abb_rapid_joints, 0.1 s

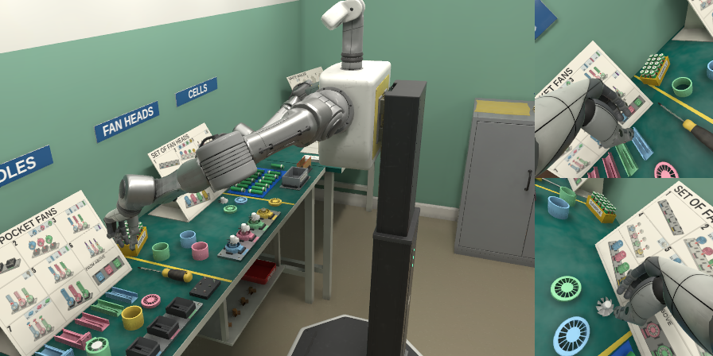R joints 53 53 -84 107 33 -38 49, 611 -132 71, -1 0 -100, 77 64 0, 22, tips 15 32 134, 26 70 135, 7 70 135, -11 44 71. L joints 30 91 -58 111 62 -27 30, 572 502 169, 0 0 -100, -97 26 0, 22, tips 15 -32 134, 26 -69 135, 7 -70 135, -11 -44 71. Torso joints 819. Base. Camera -268 1404 863, 37 -84 -40, -92 -39 -4
T_ROB_R: MoveAbsJ [52.9,52.6,-83.8,107.4,33.1,-38.5,49.1], vmax, fine, tool0;
T_ROB_R: g_MoveTo 21.9;
T_ROB_R: Set_thumb [15.4,31.5,134.3];
T_ROB_R: Set_index [25.8,69.5,135.2];
T_ROB_R: Set_middle [7.2,69.8,134.9];
T_ROB_R: Set_ring [-10.6,43.7,71.0];
T_ROB_L: MoveAbsJ [30.2,91.1,-57.9,110.8,61.9,-26.9,30.3], vmax, fine, tool0;
T_ROB_L: g_MoveTo 21.6;
T_ROB_L: Set_thumb [15.5,-31.7,133.9];
T_ROB_L: Set_index [25.9,-69.4,135.4];
T_ROB_L: Set_middle [6.8,-69.7,134.8];
T_ROB_L: Set_ring [-10.7,-43.9,71.0];
Set_torso [819.5];
Set_base [0.0,0.0,0.0];

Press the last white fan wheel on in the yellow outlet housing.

T_ROB_R: MoveAbsJ [52.8,52.6,-83.8,107.5,32.7,-38.6,49.2], vmax, fine, tool0;
T_ROB_R: g_MoveTo 21.8;
T_ROB_R: Set_thumb [15.3,32.0,134.3];
T_ROB_R: Set_index [25.8,68.9,135.9];
T_ROB_R: Set_middle [7.3,69.8,134.8];
T_ROB_R: Set_ring [-10.6,43.3,70.4];
T_ROB_L: g_MoveTo 21.8;
T_ROB_L: Set_thumb [15.3,-31.8,133.9];
T_ROB_L: Set_index [25.9,-69.6,135.4];
T_ROB_L: Set_middle [6.8,-69.2,134.8];
T_ROB_L: Set_ring [-10.8,-44.0,70.7];
